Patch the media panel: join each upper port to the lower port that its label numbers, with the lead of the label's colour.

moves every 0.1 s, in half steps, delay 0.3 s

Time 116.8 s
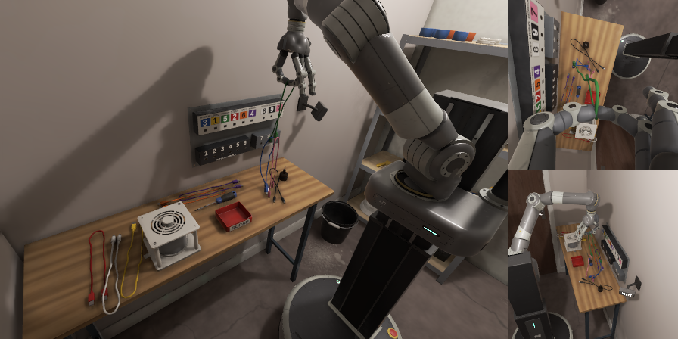C533 R535553485498600494570497428000t500492655i530594677m500513657r470594677e550501393

hold
hold
hold
hold
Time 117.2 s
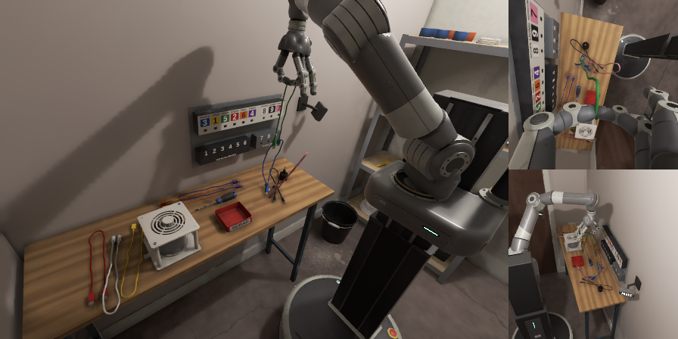C533 R536553485498600494570497428000t500492655i530594677m500513657r470594677e550500393

hold
hold
hold
hold
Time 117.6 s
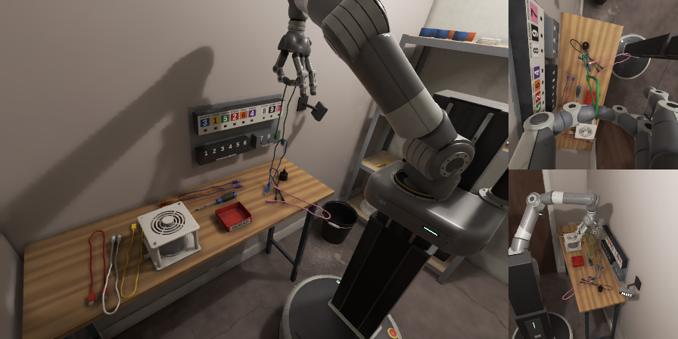C533 R535553485498600494570497428000t500492655i530594677m500513657r470594677e550501393

hold
hold
hold
hold
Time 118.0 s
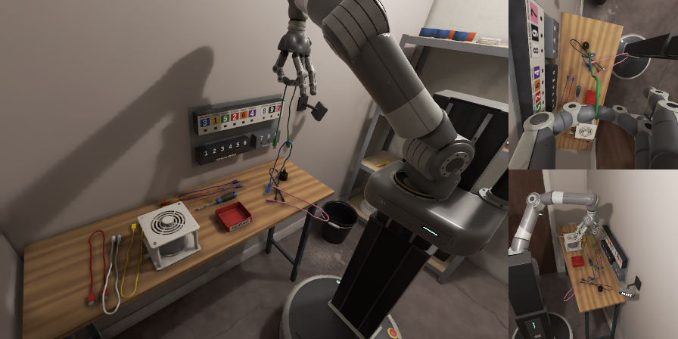C533 R535553485498600494570497428000t500492655i530594677m500513657r470594677e550501393

hold
hold
hold
hold
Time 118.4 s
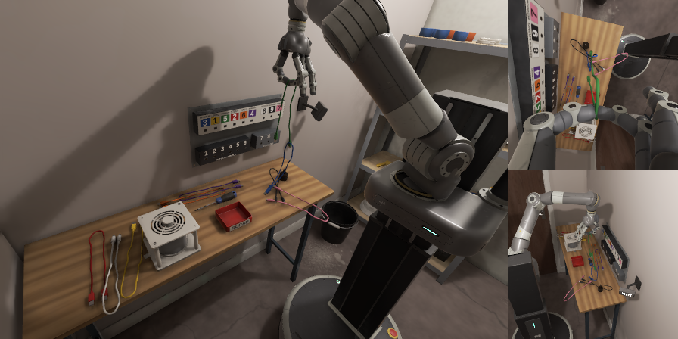C533 R535553485498600494570497428000t500492655i530594677m500513657r470594677e550501393

hold
hold
hold
hold
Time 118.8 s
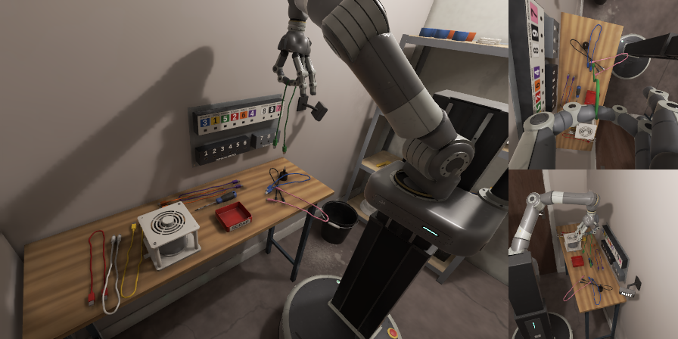C533 R535553485498600494570497428000t500492655i530594677m500513657r470594677e550501393

hold
hold
hold
hold
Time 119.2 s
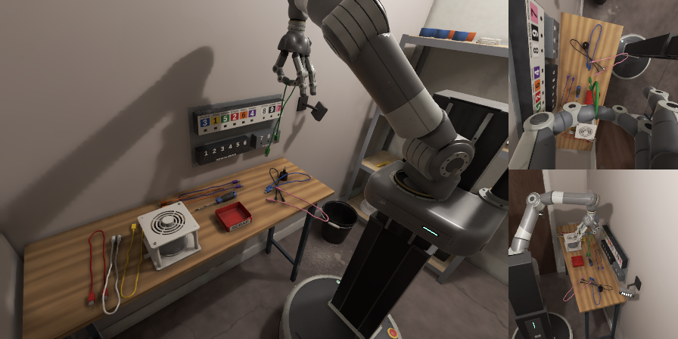C533 R535553485498600494570497428000t500492655i530594677m500513657r470594677e550501393

hold
hold
hold
hold
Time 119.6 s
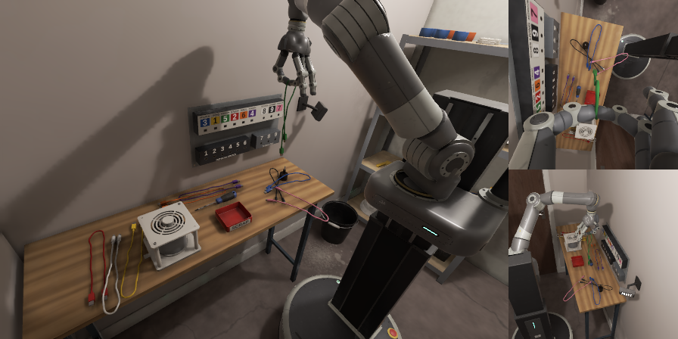C533 R535553485498600494570497428000t500492655i530594677m500513657r470594677e550501393

hold
hold
hold
hold
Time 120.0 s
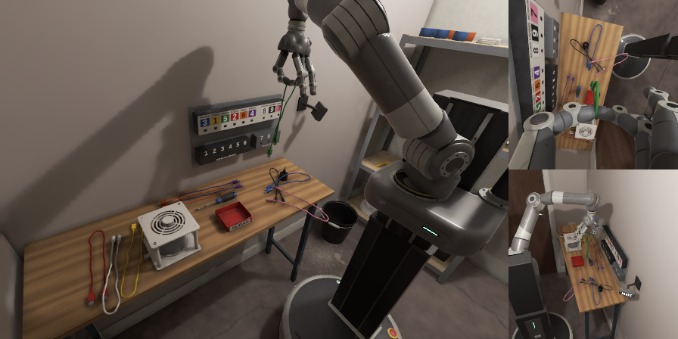C533 R535553485498600494570497428000t500492655i530594677m500513657r470594677e550501393

hold
hold
hold
hold
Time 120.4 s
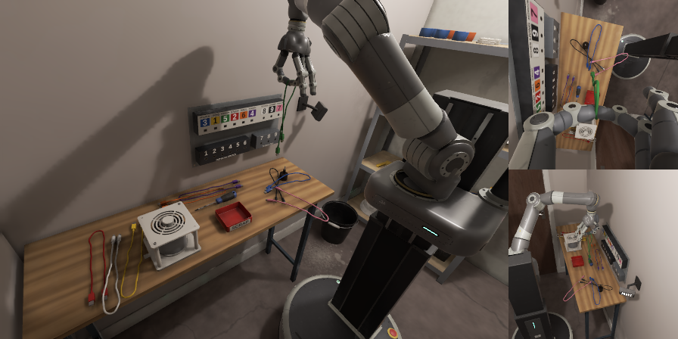C533 R535553485498600494570497428000t500492655i530594677m500513657r470594677e550501393

hold
hold
hold
hold
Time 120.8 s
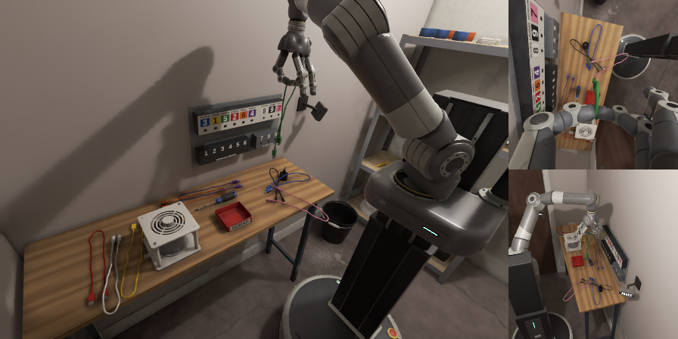C533 R535553485498600494570497428000t500492655i530594677m500513657r470594677e550501393

hold
hold
hold
hold
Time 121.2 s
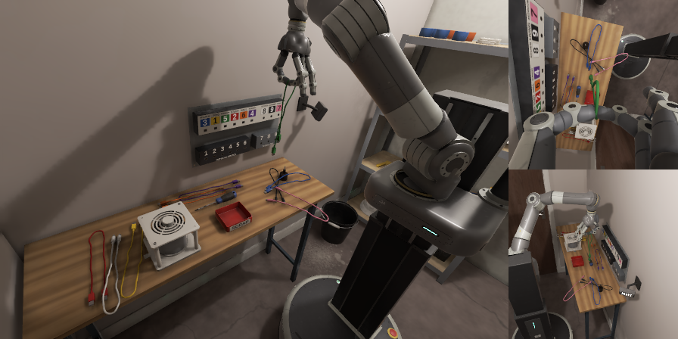C533 R535553485498600494570497428000t500492655i530594677m500513657r470594677e550501393

hold
hold
hold
hold
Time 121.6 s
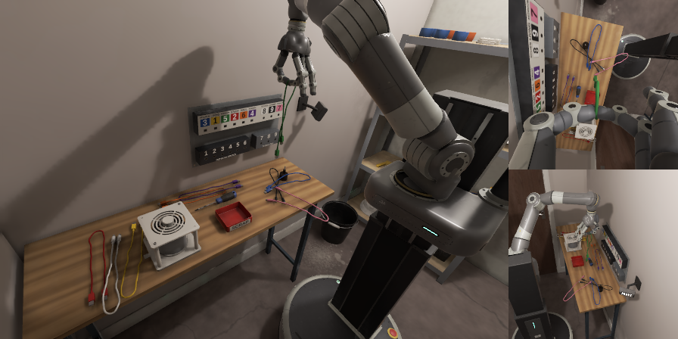C533 R535553485498600494570497428000t500492655i530594677m500513657r470594677e550501393

hold
hold
hold
hold
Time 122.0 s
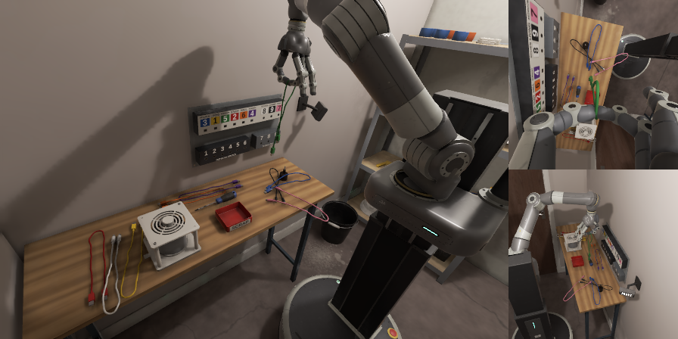C533 R535553485498600494570497428000t500492655i530594677m500513657r470594677e550501393

hold
hold
hold
hold
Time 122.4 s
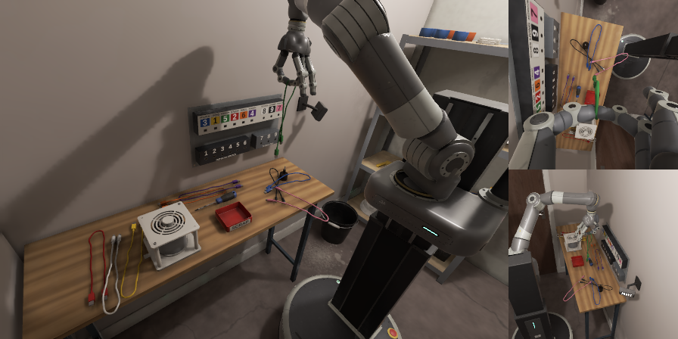C533 R535553485498600494570497428000t500492655i530594677m500513657r470594677e550501393

hold
hold
hold
hold
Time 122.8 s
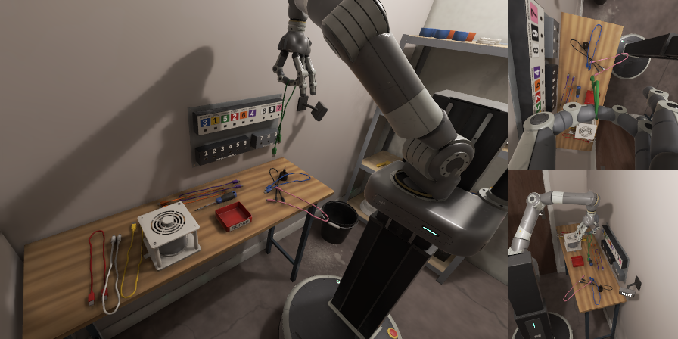C533 R535553485498600494570497428000t500492655i530594677m500513657r470594677e550501393

hold
hold
hold
hold
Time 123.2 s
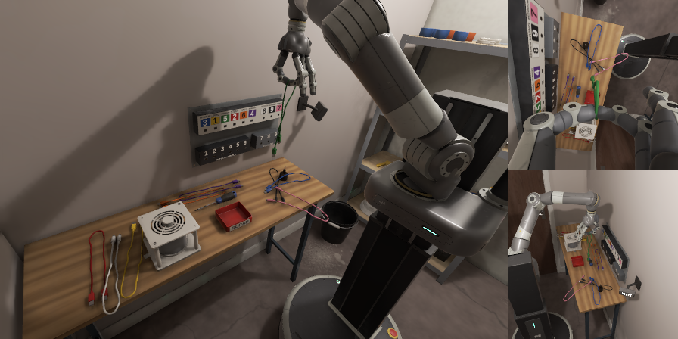C533 R535553485498600494570497428000t500492655i530594677m500513657r470594677e550501393

hold
hold
hold
hold
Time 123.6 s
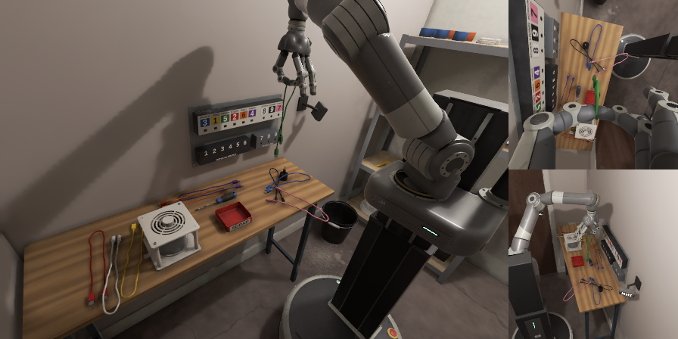C533 R535553485498600494570497428000t500492655i530594677m500513657r470594677e550501393

hold
hold
hold
hold
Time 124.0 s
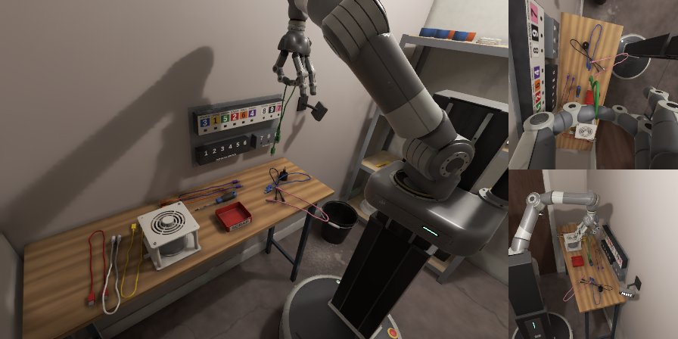C533 R535553485498600494570497428000t500492655i530594677m500513657r470594677e550501393

hold
hold
hold
hold
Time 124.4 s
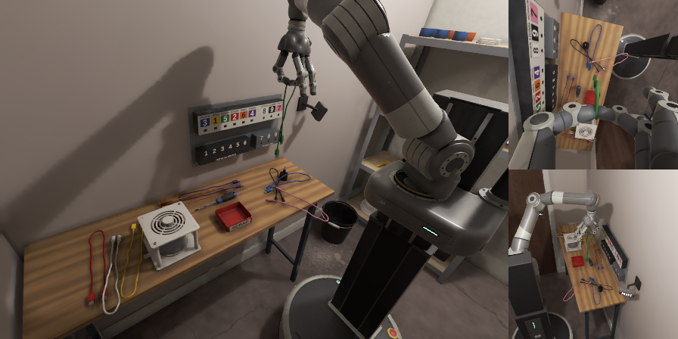C533 R535553485498600494570497428000t500492655i530594677m500513657r470594677e550501393

hold
hold
R501526498510500489500
R502554501521502478500
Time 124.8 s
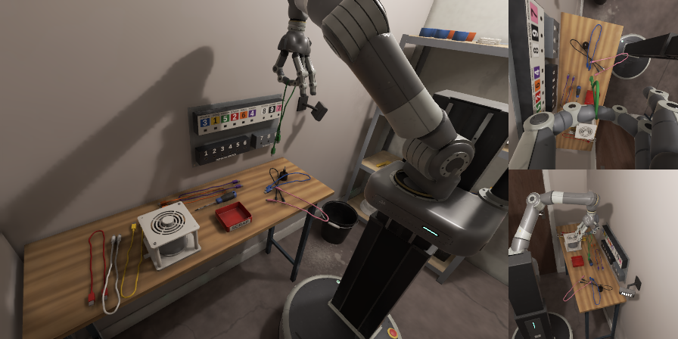C533 R535553485498600494570497428000t500492655i530594677m500513657r470594677e550501393

R505574508531506467500e447576442
R520580527535508462500e457570448
R546556553529508468500e466556488
R561526576518508479500
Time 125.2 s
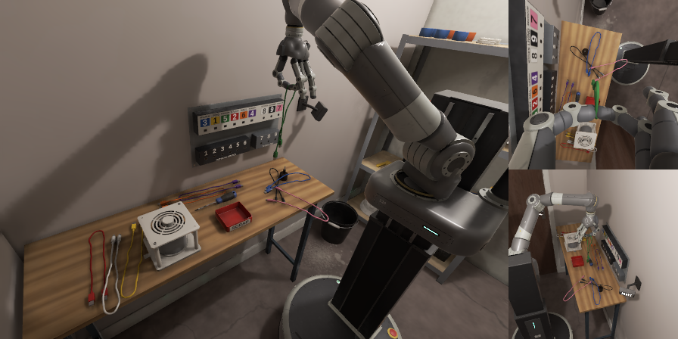C533 R536559486506600502569497428000t500492655i530594677m500513657r470594677e545507388

R570510588511508487500
R572504588507508492500
R571500586506508496500
R570498588503508499500
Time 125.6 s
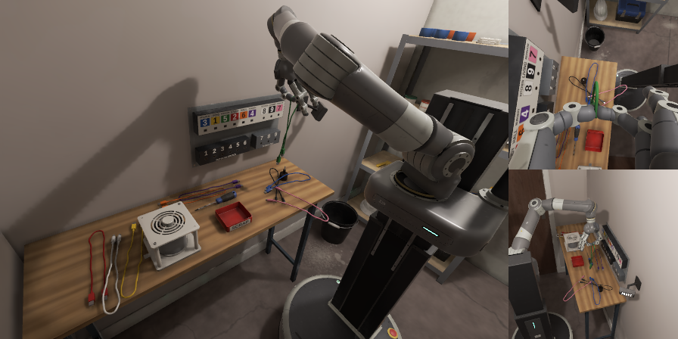C533 R545571497529593520564497423000t500492655i530594677m500513657r470594677e537519386

R570500588503508499500
R566506588501510503500
R539536578493510514500
R512566571484512526500
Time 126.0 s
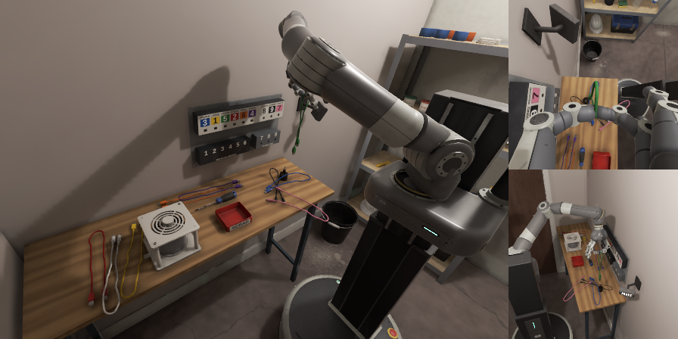C533 R561571516534592521558497419000t500492655i530594677m500513657r470594677e537521404

R489586560481512535500
R478594543478510541500
R489584507483506534500
R508566473488504526500
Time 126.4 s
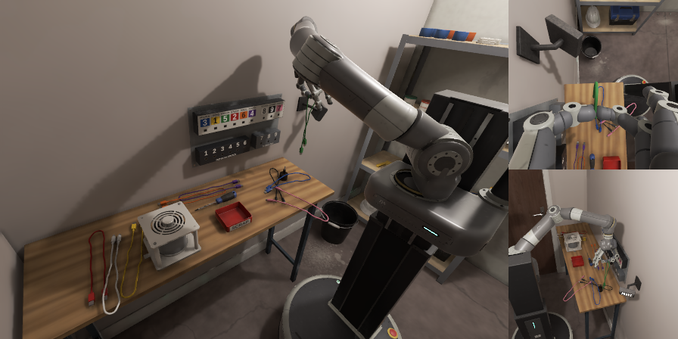C533 R570579534527595512551496414000t500492655i530594677m500513657r470594677e544522427

R518544451494502515500e489494477
R525526445
R527518444
R529518445
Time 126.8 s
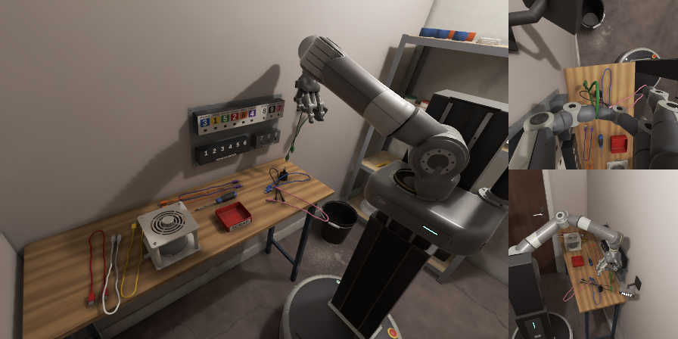C533 R568598536504600498547496412000t500492655i530594677m500513657r470594677e551523440

R529518445
R529520445
R526524446
R528530448
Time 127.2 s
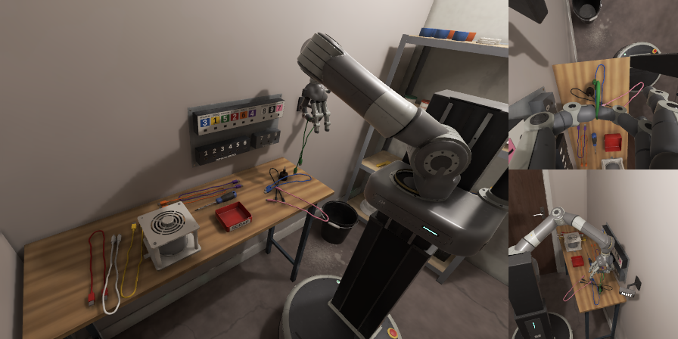C533 R574603524501600498547498412000t500492655i530594677m500513657r470594677e547521431

R529538449
R527546450
R524550453
R523552455
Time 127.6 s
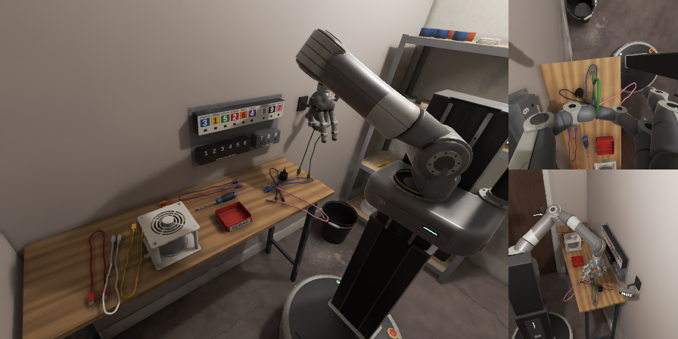C533 R580609512501600498547498412000t500492655i530594677m500513657r470594677e544519423

R523552455
R523554455
R525558456
R523560460
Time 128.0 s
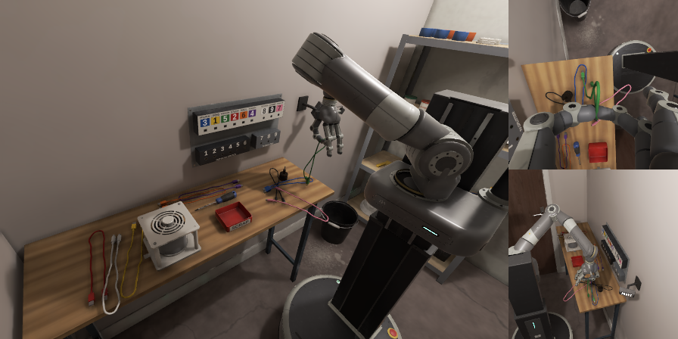C533 R586620502501600498547497412000t500492655i530594677m500513657r470594677e541521419

R519566465
R516570468
R516572469
R514574473
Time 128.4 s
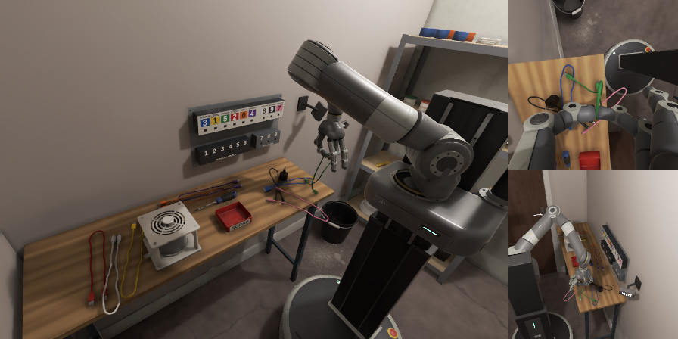C533 R591633492501600498547497412000t500492655i530594677m500513657r470594677e539525418

R513572477
R511568481e486550510
R508562484
R507558488
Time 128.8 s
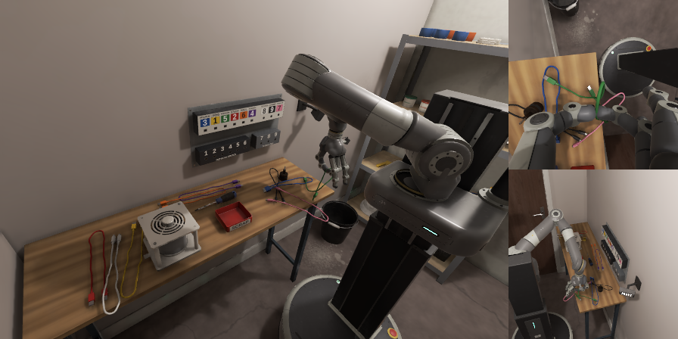C533 R594649485501600497547497412000t500492655i530594677m500513657r470594677e536534421

R505554493
R504550495
R502548494
R503548492
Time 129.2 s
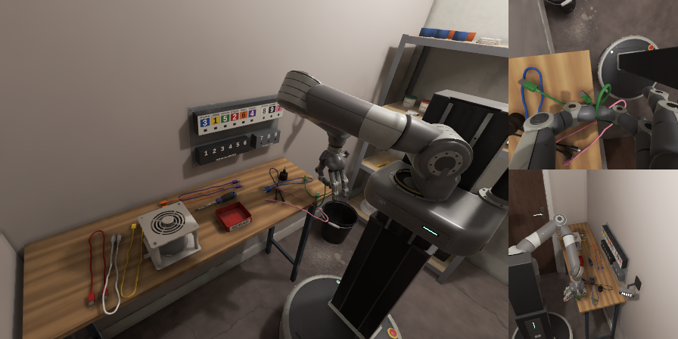C533 R596663481502600497547497412000t500492655i530594677m500513657r470594677e534544424

R502544494
R501538496
R501522498
R501508498
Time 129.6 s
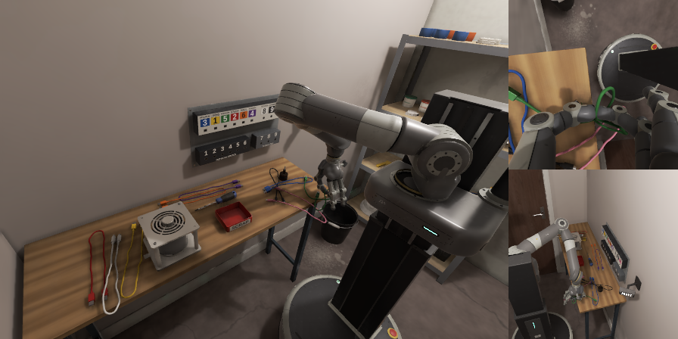C533 R597675480502600497547497412000t500492655i530594677m500513657r470594677e533553426

hold
hold
hold
hold
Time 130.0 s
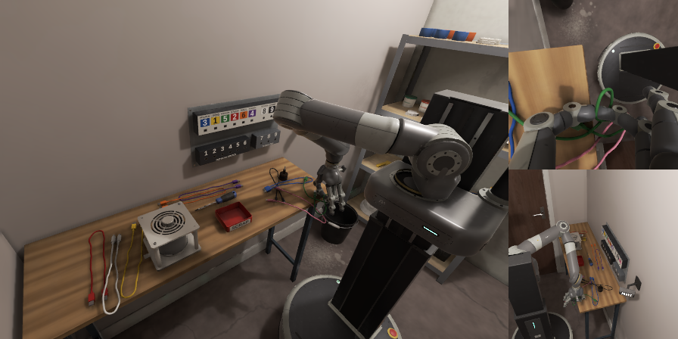C533 R597680480501600497547497412000t500492655i530594677m500513657r470594677e533557427

hold
R495500502
R495502502
hold
hold
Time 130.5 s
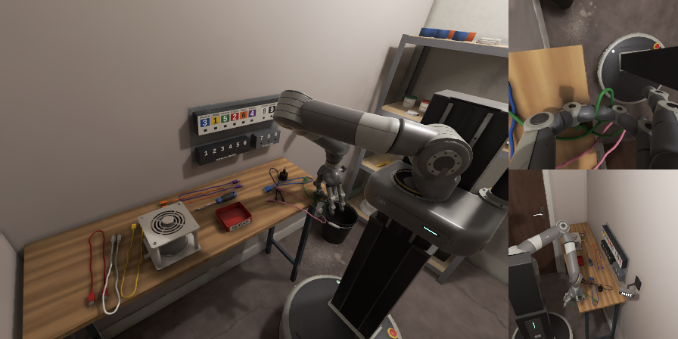C533 R597680480502600497547497412000t500492655i530594677m500513657r470594677e533557427

hold
Rt500515491i500502499m500474484r500502499
Rt500501497i500512494m500488493r500512494
Rt500482503i500521488m500509501r500521488
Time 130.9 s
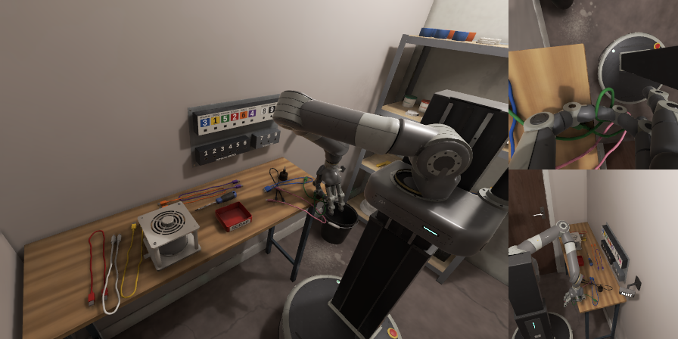C533 R596680480502600497547497412000t500492655i530594677m500513657r470594677e533558427

Rt500473503i500519489m500520503r500519489
Rt500472503i500516489m500524503r500516489
Rt500482501i500513490m500516502r500513490
Rt500492500m500506500
Rt500498500
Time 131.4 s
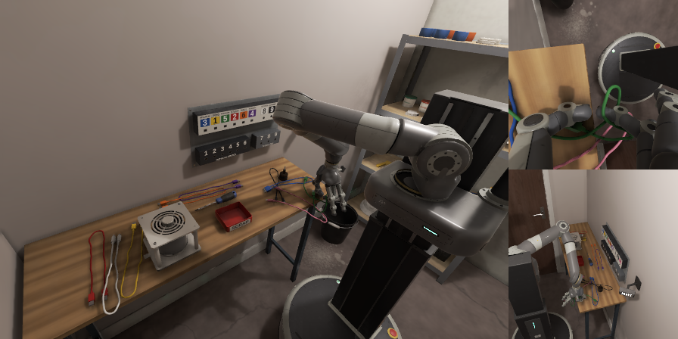C533 R596680480502600497547497412015t500480657i530612667m500519658r470612667e533557427

Rm500499500
Rt500501500
Rt500501500
hold
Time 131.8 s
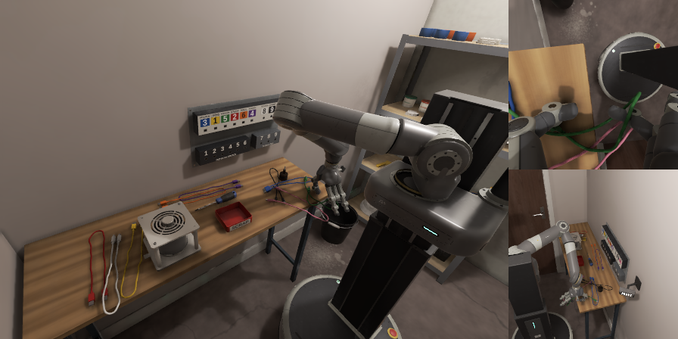C533 R596680480502600497547497412047t500464657i530624658m500534660r470624658e533557427

hold
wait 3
R500490500
R500470500
R500454500
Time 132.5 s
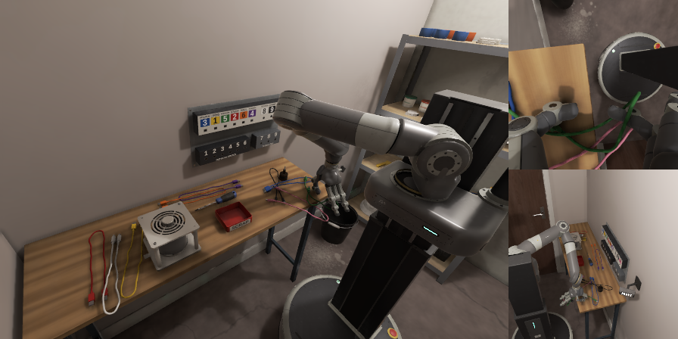C533 R596680480502600497547497412046t500464658i530624657m500533660r470624657e533558427

R501450498
R500458500
R500480500
hold
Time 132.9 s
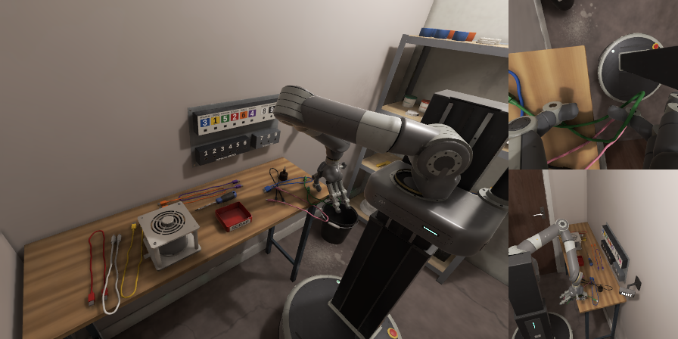C533 R596674480502600498547497412046t500464658i530624657m500533660r470624657e533553426

hold
hold
R494498504496500499500t500498502m500503503
R490498509492500497500t500495509m500511515
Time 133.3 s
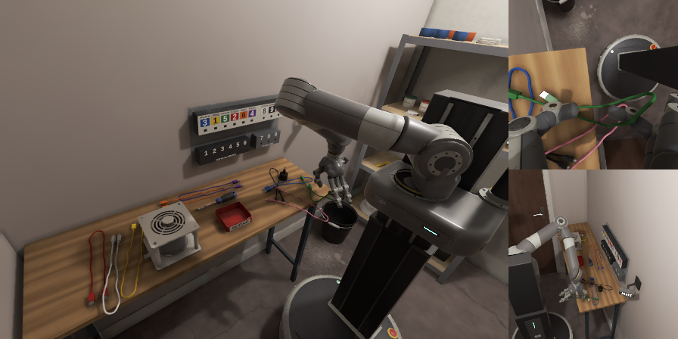C533 R596669480502600498547497412046t500464658i530624657m500533660r470624657e534548424

R488498510491500495500t500481518m500514516
R490496509491500495500t500477516m500520513
R490496509491500495500
R490498511491500495500m500509502
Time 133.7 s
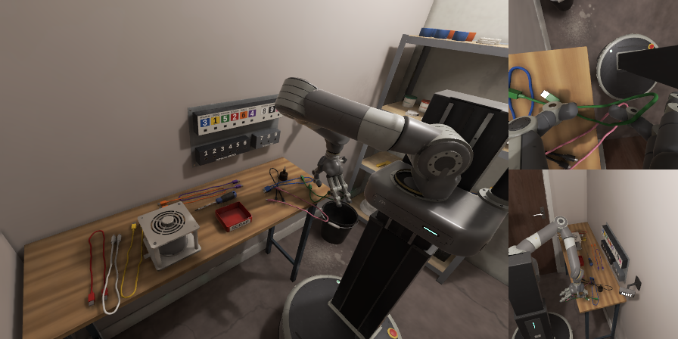C533 R595669481503600495547494412052t500462660i530624657m500538665r470624657e534548425

R488498510491500497500
R488496508491500497500
R490496509491500495500t500501499
R490498511491500495500
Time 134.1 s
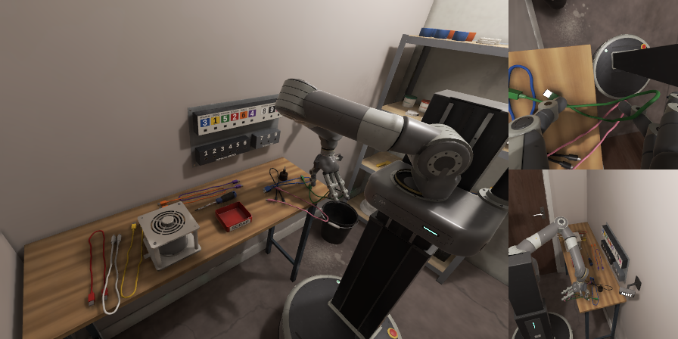C533 R593668483507599488546486413095t500439677i530624657m500557678r470624657e534549426

R488498510492500497500
R490498509492500497500
R490496509491500495500
R488496510491500495500
